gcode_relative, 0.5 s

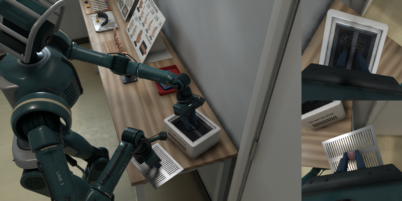R 397 -251 125, 36 13 -93, 36 -93 1, 23. L 591 -60 83, 15 -30 -94, -90 -44 0, 29. Base. Camera 296 -940 1095, 10 72 -68, 98 -18 -5

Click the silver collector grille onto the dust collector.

T1 G91 G1 X18.8 Y17.8 Z7.7 A0.0 B0.0 C0.0 S0.4
T2 G91 G1 X-4.6 Y4.6 Z29.5 A0.0 B0.0 C0.0 S29.7
